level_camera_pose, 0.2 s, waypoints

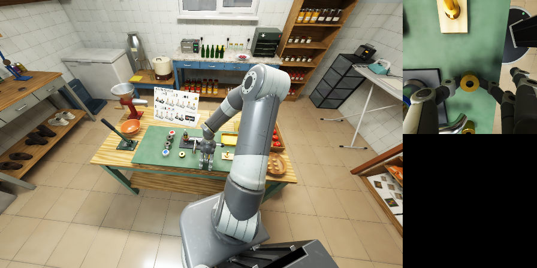R 42 811 497, -1 100 -4, -17 -4 -99, 36, tips 0 -31 175, 30 96 176, 0 28 177, -30 95 176. Base. Head -19 49. Camera 896, 0 76 66, 100 0 0
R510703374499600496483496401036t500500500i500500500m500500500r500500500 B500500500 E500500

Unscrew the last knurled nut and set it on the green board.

R510704374499600496483496401021t500519494m500471489
